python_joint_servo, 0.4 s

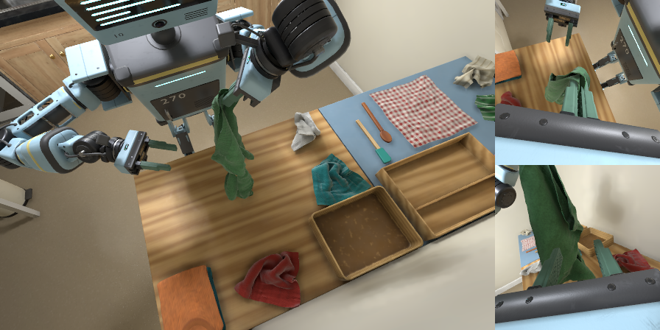R joints 101 70 -72 139 61 -15 32, 435 -102 1173, 49 87 -9, 87 -49 0, 51. L joints 133 18 -58 59 130 -115 -52, 464 80 1341, -34 -53 -78, -85 53 1, 3. Torso joints 437. Base. Camera 814 3 1704, -45 13 -88, 37 93 -5
right.servo_j([1.762, 1.219, -1.252, 2.424, 1.060, -0.265, 0.550])
right.gripper.move(0.051)
left.servo_j([2.325, 0.318, -1.011, 1.031, 2.272, -2.005, -0.900])
left.gripper.move(0.003)
torso.move(0.437)
base.move(0.000, 0.000, 0.000)

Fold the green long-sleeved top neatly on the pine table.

right.servo_j([1.583, 0.971, -1.065, 2.424, 0.651, -0.560, 0.861])
left.servo_j([2.325, 0.319, -1.011, 1.030, 2.272, -2.005, -0.900])
left.gripper.move(0.005)
